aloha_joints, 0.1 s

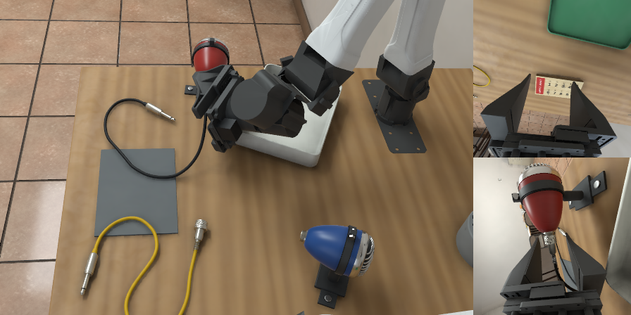R joints 29 10 139 -12 148 -60, 417 -293 74, 72 -57 -39, -43 6 -90, 48. L joints 0 26 75 80 89 1, 398 293 112, -2 -2 -100, -1 100 -2, 75. Camera 493 394 663, -14 -66 -74, -99 11 9
[0.004, 0.446, 1.315, 1.398, 1.546, 0.019, 1.00, 0.498, 0.174, 2.430, -0.214, 2.584, -1.053, 0.64]

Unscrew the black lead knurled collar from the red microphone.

[0.004, 0.446, 1.315, 1.398, 1.546, 0.019, 1.00, 0.515, 0.248, 2.547, -0.666, 2.668, -1.191, 0.64]
